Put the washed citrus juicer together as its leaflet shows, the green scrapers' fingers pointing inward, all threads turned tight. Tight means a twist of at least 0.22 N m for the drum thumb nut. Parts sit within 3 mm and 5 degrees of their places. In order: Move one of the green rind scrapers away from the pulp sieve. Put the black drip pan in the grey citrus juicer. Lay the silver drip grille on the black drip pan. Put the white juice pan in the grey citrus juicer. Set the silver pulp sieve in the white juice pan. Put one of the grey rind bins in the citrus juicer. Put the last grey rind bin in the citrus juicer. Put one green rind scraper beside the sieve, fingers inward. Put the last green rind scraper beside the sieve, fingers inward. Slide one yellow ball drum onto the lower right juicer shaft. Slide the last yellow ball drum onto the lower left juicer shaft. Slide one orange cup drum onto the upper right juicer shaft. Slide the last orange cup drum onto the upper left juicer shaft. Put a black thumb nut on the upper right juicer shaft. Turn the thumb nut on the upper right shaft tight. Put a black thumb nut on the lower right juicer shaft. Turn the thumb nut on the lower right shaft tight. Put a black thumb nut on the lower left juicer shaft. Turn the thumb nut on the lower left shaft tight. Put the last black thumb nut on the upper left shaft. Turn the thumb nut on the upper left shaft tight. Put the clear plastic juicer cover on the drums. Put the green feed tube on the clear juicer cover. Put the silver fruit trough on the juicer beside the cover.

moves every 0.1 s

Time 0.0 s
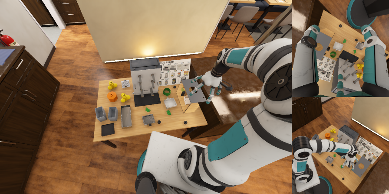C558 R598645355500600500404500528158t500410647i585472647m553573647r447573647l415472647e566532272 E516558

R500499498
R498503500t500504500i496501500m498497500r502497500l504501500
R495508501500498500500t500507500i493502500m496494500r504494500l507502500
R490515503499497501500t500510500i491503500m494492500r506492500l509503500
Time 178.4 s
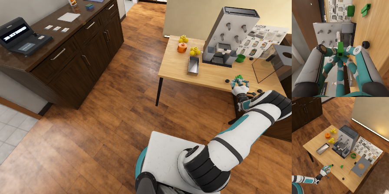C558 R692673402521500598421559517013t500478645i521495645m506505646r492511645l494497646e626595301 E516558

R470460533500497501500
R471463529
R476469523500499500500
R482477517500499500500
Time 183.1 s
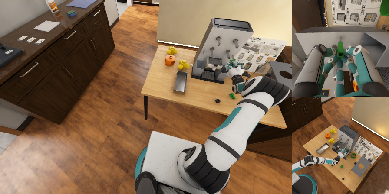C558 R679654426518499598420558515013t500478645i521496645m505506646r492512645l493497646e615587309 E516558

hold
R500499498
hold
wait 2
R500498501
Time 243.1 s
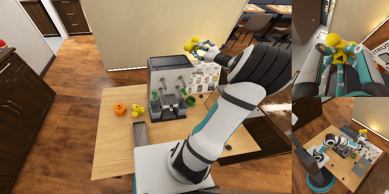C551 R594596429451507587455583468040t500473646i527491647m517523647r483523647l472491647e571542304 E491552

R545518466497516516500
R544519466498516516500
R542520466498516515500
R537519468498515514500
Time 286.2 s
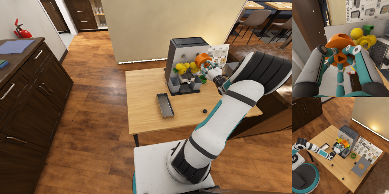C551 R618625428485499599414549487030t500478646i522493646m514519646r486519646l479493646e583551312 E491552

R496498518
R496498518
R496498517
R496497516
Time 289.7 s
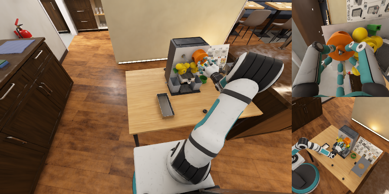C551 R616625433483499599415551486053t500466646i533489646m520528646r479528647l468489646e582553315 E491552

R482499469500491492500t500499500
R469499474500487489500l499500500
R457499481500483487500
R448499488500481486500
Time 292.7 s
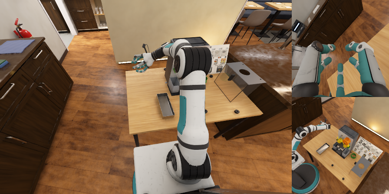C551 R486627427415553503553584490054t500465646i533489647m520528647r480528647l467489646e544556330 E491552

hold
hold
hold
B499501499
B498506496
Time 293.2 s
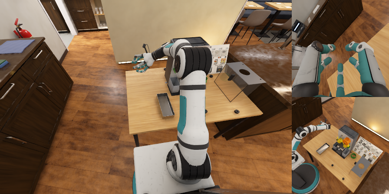C551 R486627427415553503553584490054t500465646i533489647m520528647r480528647l467489646e544556330 E491552

B495513491
B492519487
B490526483
B488532478
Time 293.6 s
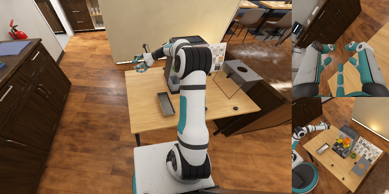C551 R486627427415553503553584490054t500465646i533489647m520528647r480528647l467489646e543556330 E491552

B485537474
B483542471
B482546469
B481550466
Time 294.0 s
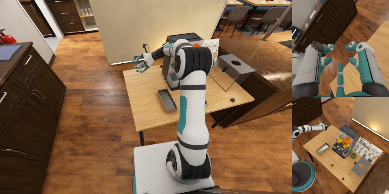C551 R486627427415553503553584490054t500465646i533489647m520528647r480528647l467489646e543556330 E491552

B480553464
B480555462
B479556461
B478557461
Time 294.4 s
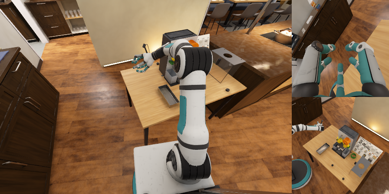C551 R486627427415553503553584490054t500465646i533489647m520528647r480528647l467489646e544556330 E491552

B478557461
B479557462
B480555463
B481552464
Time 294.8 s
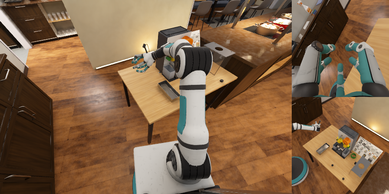C551 R486627427415553503553584490054t500465646i533489647m520528647r480528647l467489646e544556331 E491552

B482548467
B483544470
B485539473
B486534476
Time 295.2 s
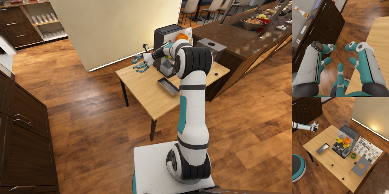C551 R487627427415553503553584490054t500465646i533489647m520528647r480528647l467489646e543556330 E491552

B488529480
B491523484
B494517488
B496510493
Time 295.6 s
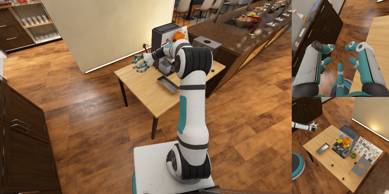C551 R487627427415553503553584490054t500465646i533489647m520528647r480528647l467489646e544556331 E491552

hold
B500502498
B500505496
B500509494
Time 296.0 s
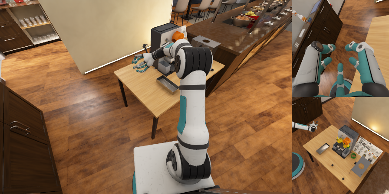C551 R486627427415553503553584490054t500465646i533489647m520528647r480528647l467489646e543556330 E491552

B501513492
B501517490
B501520487
B501523484
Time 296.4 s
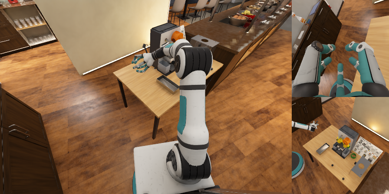C551 R486627427415553503553584490054t500465646i533489647m520528647r480528647l467489646e543556330 E491552

B502526482
R500499499 B502530480
B502533478
B502536476
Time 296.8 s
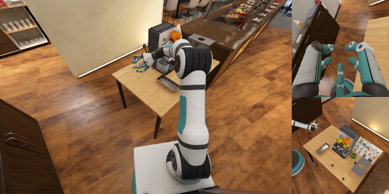C551 R486627427415553503553584490054t500465646i533489647m520528647r480528647l467489646e544556330 E491552

B502539473
B503543471
B503546470
B503548468
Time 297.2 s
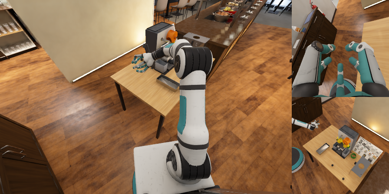C551 R486627427415553503553584490054t500465646i533489647m520528647r480528647l467489646e544556330 E491552

B503550466
B504553464
B504556462
B504558461
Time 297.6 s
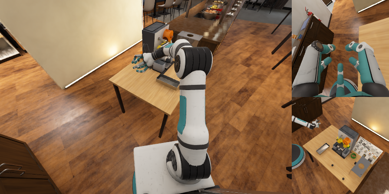C551 R486627427415553503553584490054t500465646i533489647m520528647r480528647l467489646e541556330 E491552

B505560459
B505563458
B505565457
B505566456
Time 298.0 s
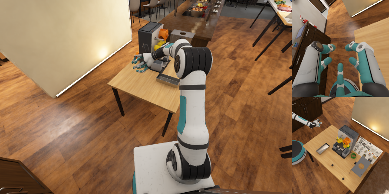C551 R486627427415553503553584490054t500465646i533489647m520528647r480528647l467489646e544556331 E491552

B506567454
B506568453
B506570453
B505571452
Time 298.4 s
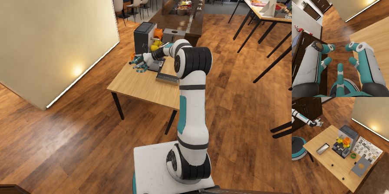C551 R486627427415553503553584490054t500465646i533489647m520528647r480528647l467489646e543556331 E491552

B506572451
B506573451
B506574451
B506574450
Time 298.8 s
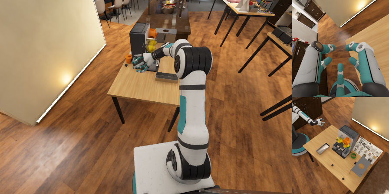C551 R486627427415553503553584490054t500465646i533489647m520528647r480528647l467489646e541556330 E491552

B506574450
B506574450
B507574450
B507574450
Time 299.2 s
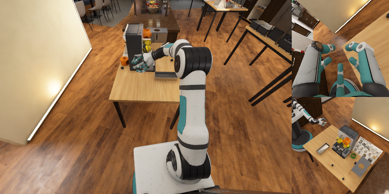C551 R486627427415553503553584490054t500465646i533489647m520528647r480528647l467489646e541556331 E491552

B506573451
B506572451
B506572451
B506571452
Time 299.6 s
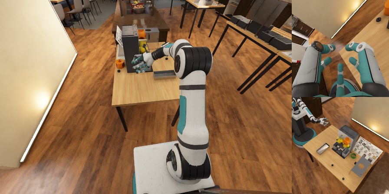C551 R486627427415553503553584490054t500465646i533489647m520528647r480528647l467489646e544556331 E491552

B505570453
B505568454
B505567455
B505566456
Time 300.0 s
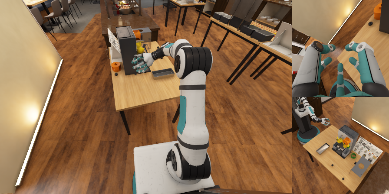C551 R486627427415553503553584490054t500465646i533489647m520528647r480528647l467489646e544556331 E491552

B505564457
B505561458
B505559460
B504558462
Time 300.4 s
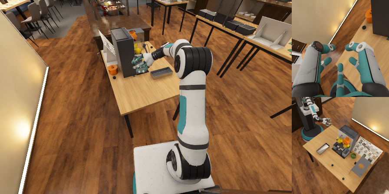C551 R486627427415553503553584490054t500465646i533489647m520528647r480528647l467489646e542556330 E491552

B504556463
B504553464
B504550466
B503547468
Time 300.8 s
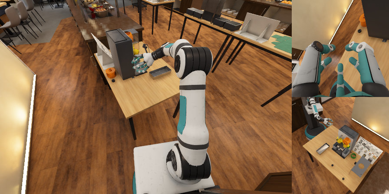C551 R486627427415553503553584490054t500465646i533489647m520528647r480528647l467489646e544556331 E491552

B503544470
B503541472
B502539474
B502536476
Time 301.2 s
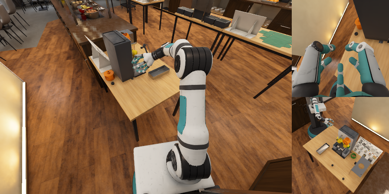C551 R486627427415553503553584490054t500465646i533489647m520528647r480528647l467489646e544556330 E491552

B502532478
B502529481
B501526483
B501522485
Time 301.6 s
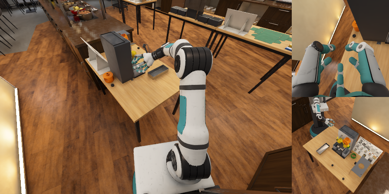C551 R486627427415553503553584490054t500465646i533489647m520528647r480528647l467489646e544556330 E491552

B501518487
B501515490
B500512492
B500508494
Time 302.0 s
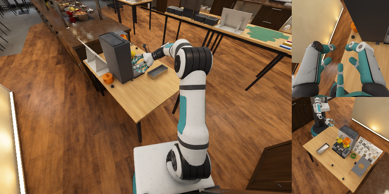C551 R486627427415553503553584490054t500465646i533489647m520528647r480528647l467489646e544556330 E491552

B500505497
B500503498
B500507495
B499515490
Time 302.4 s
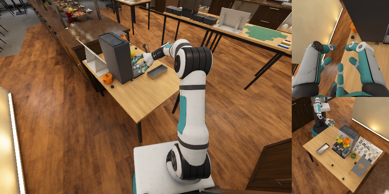C551 R486627427415553503553584490054t500465646i533489647m520528647r480528647l467489646e543556330 E491552

B498525483
B497534477
B496541472
B496548468
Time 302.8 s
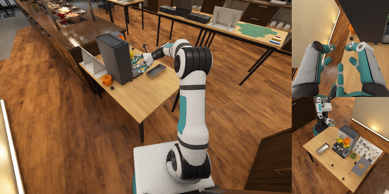C551 R486627427415553503553584490054t500465646i533489647m520528647r480528647l467489646e543556330 E491552

B496554463
B496558460
B496561458
B496564456
